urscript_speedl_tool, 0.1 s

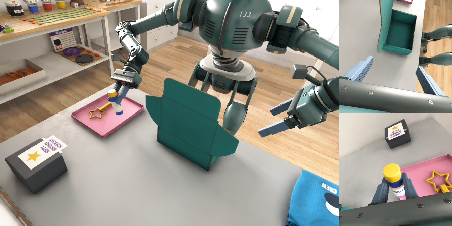R -177 484 654, -39 54 -75, -81 19 55, 29. L 287 352 418, -46 82 33, 59 0 81, 99. Base. Camera 600, 4 63 77, 100 -6 0

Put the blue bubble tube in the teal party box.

speedl(in_tool([-0.066, -0.168, -0.089, 0.13, -0.49, 0.96]), a=5) # right
rq_move(196) # right
speedl(in_tool([0.018, -0.056, 0.031, 0.00, 0.00, 0.00]), a=5) # left
rq_move(36) # left
set_base([0.000, 0.000, 0.00])
